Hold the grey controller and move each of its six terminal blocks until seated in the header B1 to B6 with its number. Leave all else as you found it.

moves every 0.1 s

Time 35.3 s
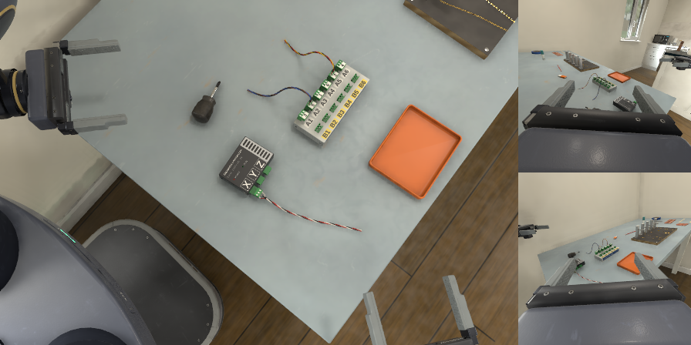C577 R552673248480507598598506519110e518606179 L447666322599507516516501401110e428595309

R499499500500500500490 L499500500500500500460
R497501505496502502500 L504502501501503502460
R493503513489504506500 L513504503502506506460
R490505518485505508500 L519505505502509509500
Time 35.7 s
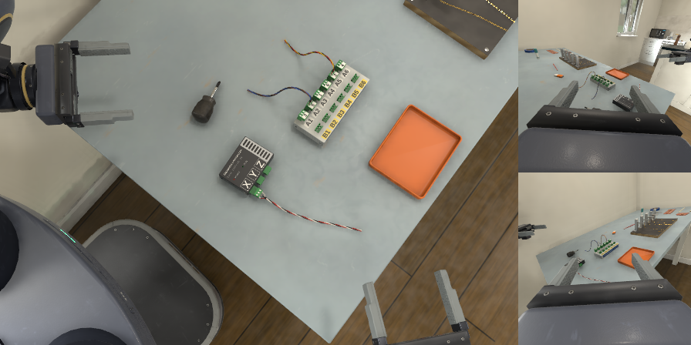C577 R550674251483516597598513515100e516603180 L451668323599513510509503400090e428593306

R490506520483506508500 L521507505503510511460
R490507521483506507500 L522507505503510511460
R490507522483507507500 L522506505503509510460
R489508523483507506500 L521506506503509510471
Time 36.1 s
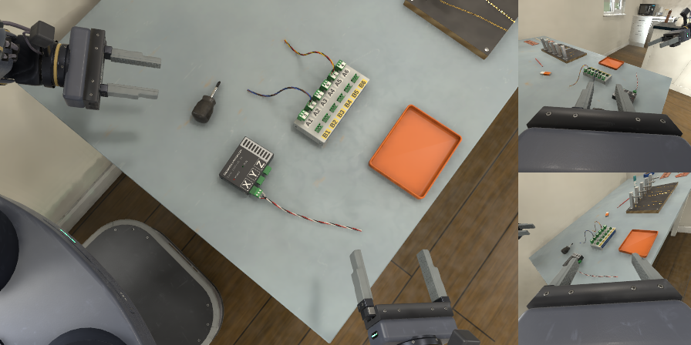C577 R546678260490538592597526500100e511593187 L461671325596528496493507400033e430588296

R487508525482507505500 L521507505504510511500
R486509528482507505500 L521507505504510511500
R486510531482508504500 L522507505503510511500e510506485
R484512535483509502500 L522507505503510510500e512508488
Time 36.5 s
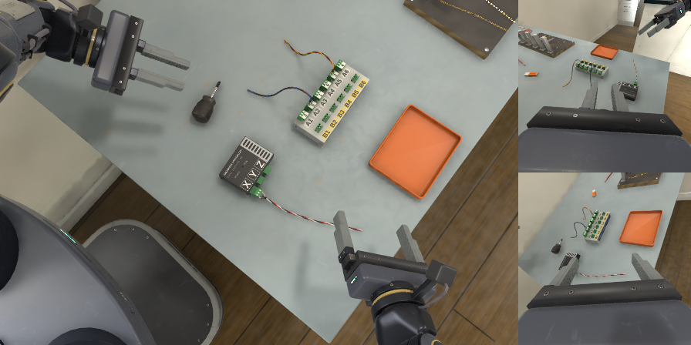C577 R541682273496560580594530482100e506586196 L471674328589543483477510403025e433589289

R482514540483509500500 L522507505503510510500e511509490
R480516544485510497500 L522507505503510511500
R480517545489511494500 L522507505503510511500
R483515536493509493500e513513512 L518505504503508508500
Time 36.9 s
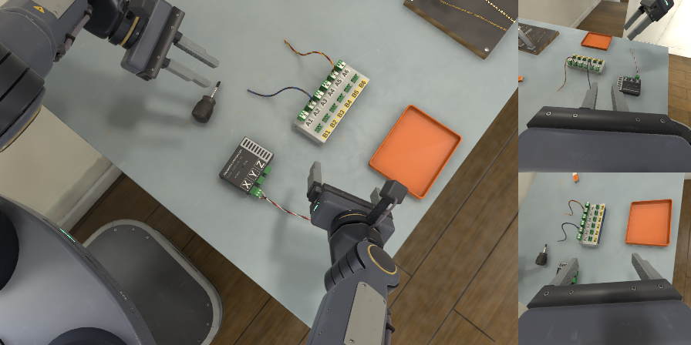C577 R533690291510574567591520464100e504584208 L481677330577557473461509408025e437593286

R487512523496506494500 L511503502502505505500
R491509513499504496500 L507502501501503504500
R493505512500504496500e534543472 L506501501501503503500
R496502513501504495500e525537485 L506501501501503503500
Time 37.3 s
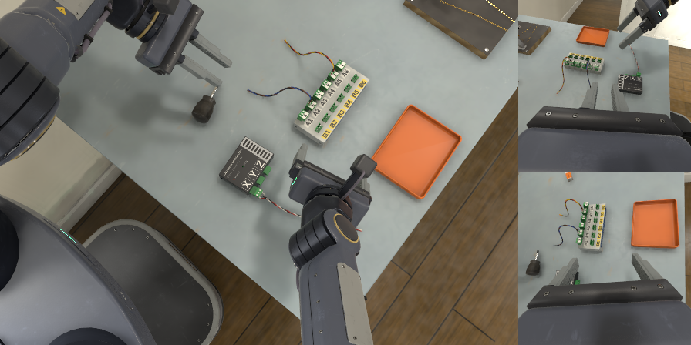C577 R530693298520574564590513458100e516598201 L484678331572562470456508411025e440596285

R494502514501504495500e518529499 L506502502501503503500
R492506518502505494500 L509503502501505504500
R489511526504508490500 L515504504502507507500
R486514533507510487500 L520506505503509509500
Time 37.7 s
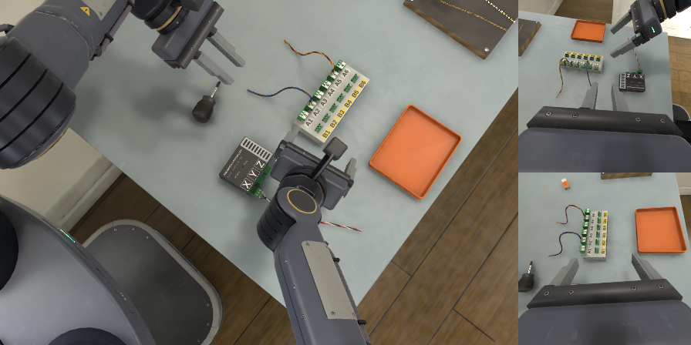C577 R526697307534568565586505450100e524613204 L490680332564569465448505415025e442599286

R486512532510510487500 L521506505503510510500
R487509526510508489500 L521507505503510510500
R491505516506504493500 L519506504503508508500
R495502507 L515504503502506506500
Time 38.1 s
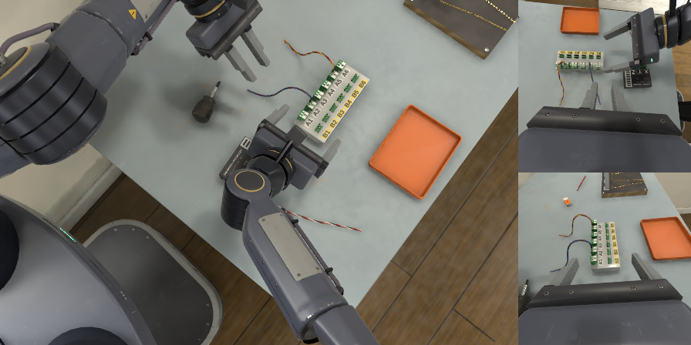C577 R522701317548556567581500442100e528632216 L499683334548578460436501423025e446607289

L507501501
hold
L499499499
hold
hold
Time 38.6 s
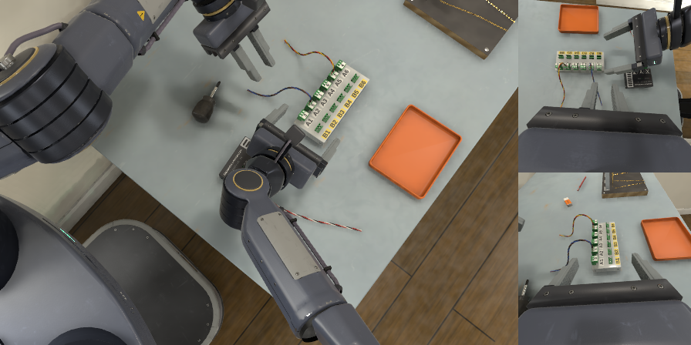C577 R522701317548556568582500442100e528632217 L501684335547579460435500424025e447609289

hold
R498499500 L498498500
hold
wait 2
R501507501499500501488
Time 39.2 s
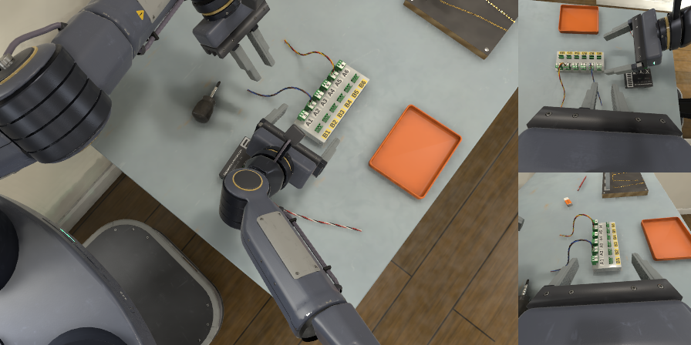C577 R522701317548556568582500442100e528632217 L500683335547579460435500424025e447608289

R503516503498500502500
R505523506498500502500
R506524508498501501500
R505521508
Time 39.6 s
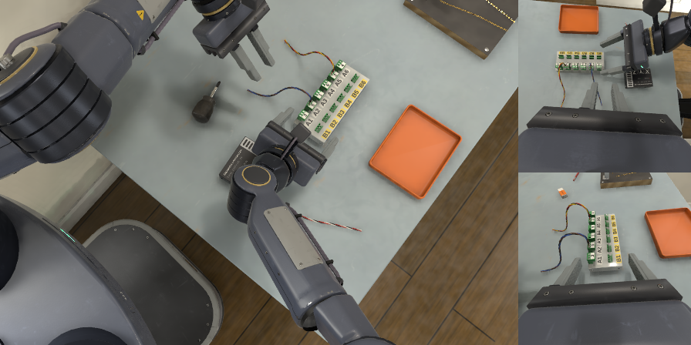C577 R524709319547559566581500442088e528637220 L500683335547579460435500424025e447608289

R504517506499500500500
R502511504 L499499500
R501505502
hold
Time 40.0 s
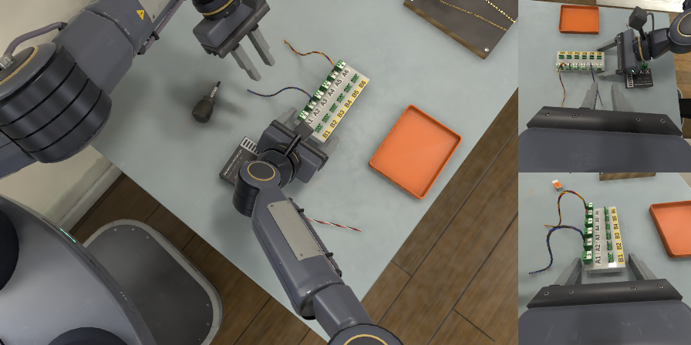C577 R525715322547560565581500442088e528642222 L500683335547579460435500424025e447609290

R499500500
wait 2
R499499499500500500460
R499499499500500500460
R499499500500500500460
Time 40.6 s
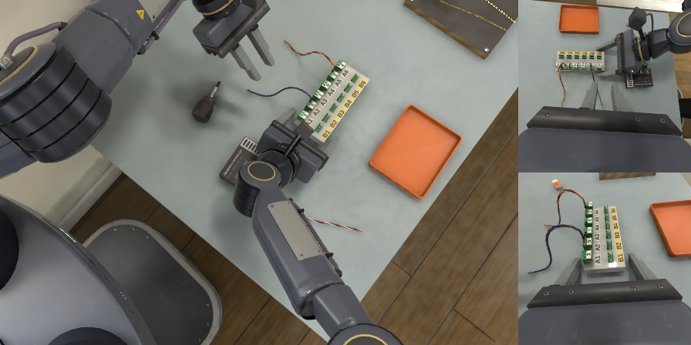C577 R525715321547560565581500442088e528642222 L500683335547579460435500424025e447609290

hold
R499499500500500500460
R499499500500500500460
R499499500500500500490
R499499500500500500490
R499499500500500500490
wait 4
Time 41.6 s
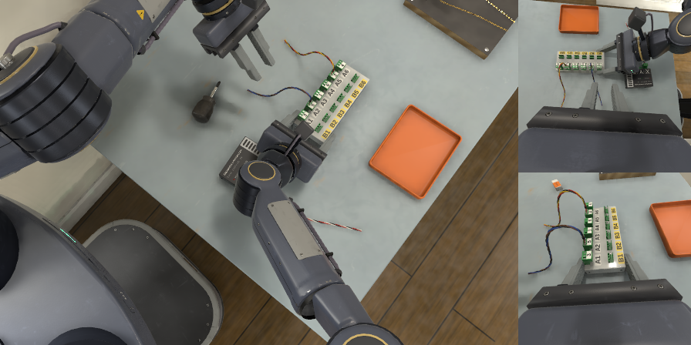C577 R525715322547560565581500442070e528642222 L500683335547579460435500424025e447609290

R499493499 L500499499
R499487499 L500499498
R499480501 L501499497
R499478500501499499500 L501499497
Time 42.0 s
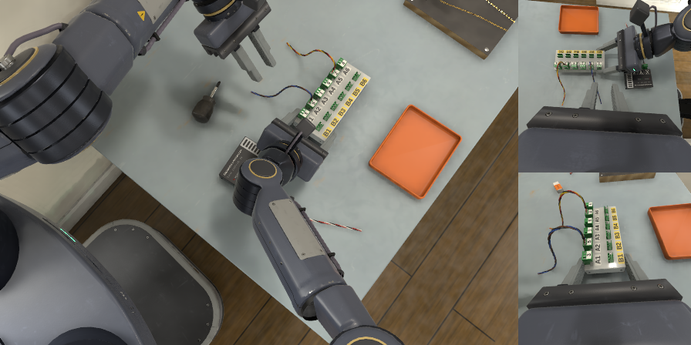C577 R525711321547560565581500442070e528638222 L501683334547579460435500424025e447608289

R499485499502497499500 L501500497
R499494497502493499500 L501500498
R499499496501488499500 L501499498
R499498495500484499500 L501499498
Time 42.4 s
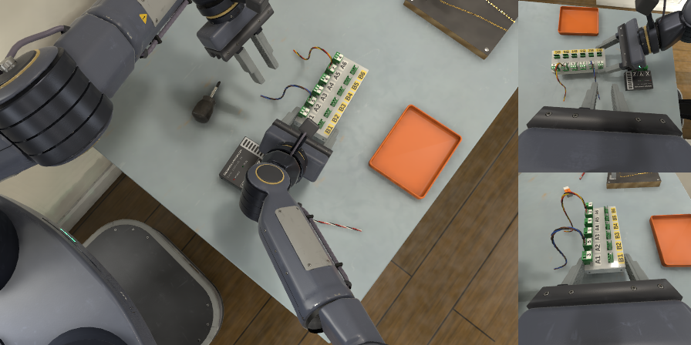C577 R525708321540560570587500450070e528634217 L502683333547579460435500424025e447609289

R499497495500482499500 L501499497
R499498495501482500500
R499499496501482500500 L500499498
R500498497501482499500 L501499498e503506497
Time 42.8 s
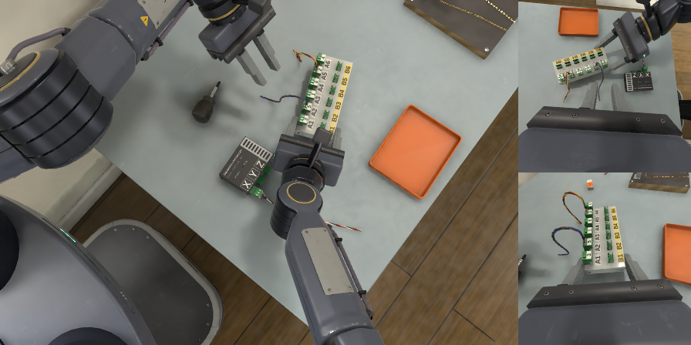C577 R525708319519560578597500476070e529630209 L503683332547579460435500424025e447609288

R500498498501482499500 L501499497501500501500e503505497
R500498498501482500500 L501500497
R499498499501482500500 L501499498
R499498499501483500500 L500500498
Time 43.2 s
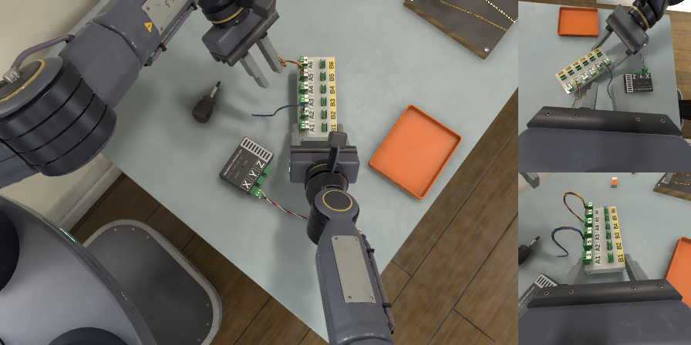C577 R526708318498559580600500503070e528626208 L504683332546580461435500424025e448609287

R499498500500483500500 L501499498
R499498501500482500500 L501499497
R499498501501482500500 L501499498
R499499501501482500500 L500500498
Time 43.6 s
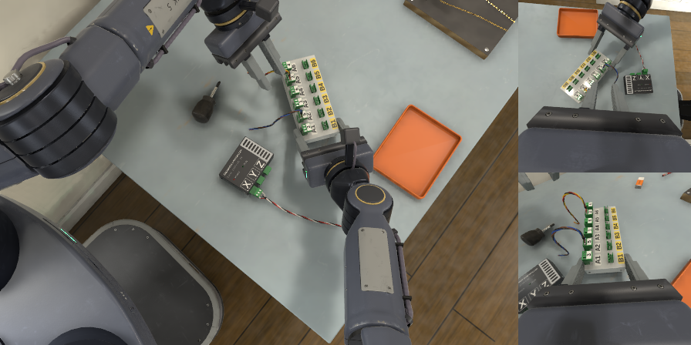C577 R526708318476560577595500530070e528625212 L505683331546580461435500424025e448610286

R499498502501482500500 L500499498
R498498503501482500500 L500499497
R498498504501483500500 L501499497
R498498505501483500500 L501499498
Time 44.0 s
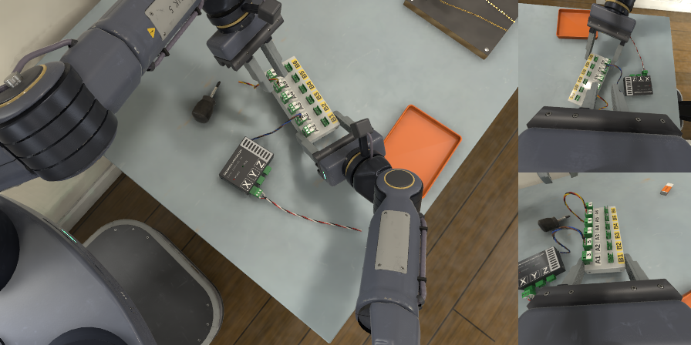C577 R526708319457560568584500554070e527629218 L506683330546580461435500424025e448609285

R497499505500482500500 L501499498
R497499504500483500500 L501499498
R497498504501487500500 L501500498
R497500503501491500500 L501502497501500500500
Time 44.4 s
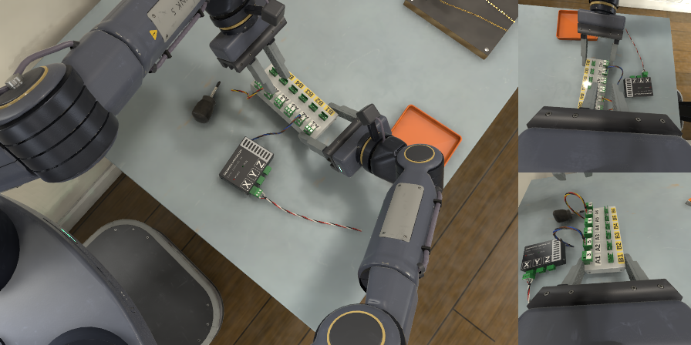C577 R525708321442560555568499573070e525635228 L507683329546580461435500424025e448610285

R498508501 L503513495501500501500
R498517500 L506526493501500502500
R499522500500500500500 L509538491502500502500
R499519500499500500500 L511542490502500502500
